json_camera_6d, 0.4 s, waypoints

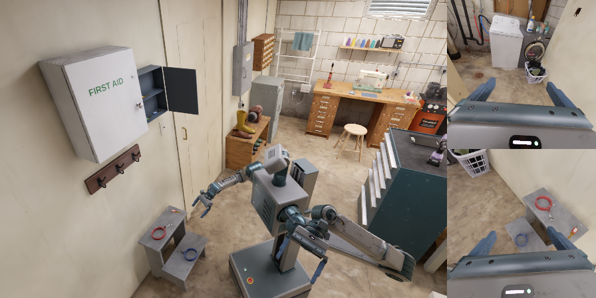R -184 441 1695, -61 79 9, -58 -52 63, 110. L 233 382 764, -60 71 -37, -79 -44 44, 110. Camera 2051, 0 -83 -56
{"right": {"position": [-0.184, 0.441, 1.695], "rotation": [-0.537, -0.333, -0.775, -0.580, -0.522, 0.626], "gripper": 0.110}, "left": {"position": [0.233, 0.382, 0.764], "rotation": [-0.152, -0.554, -0.818, -0.785, -0.436, 0.440], "gripper": 0.110}}

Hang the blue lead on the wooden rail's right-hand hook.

{"right": {"position": [-0.159, 0.458, 1.707], "rotation": [-0.608, -0.260, -0.751, -0.594, -0.478, 0.647], "gripper": 0.110}, "left": {"position": [0.232, 0.381, 0.765], "rotation": [-0.151, -0.555, -0.818, -0.785, -0.436, 0.440], "gripper": 0.110}}
